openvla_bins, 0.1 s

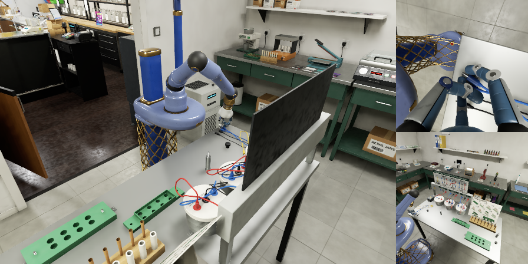R 156 -42 1586, -14 72 68, 50 64 -58, 24, tips 0 28 102, 14 7 146, -15 8 146. Base. Camera 794, 2 -86 -51

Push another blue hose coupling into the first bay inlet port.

128 128 128 128 128 128 48 128 128 128 129 129 128 128 129 128 128 128 128
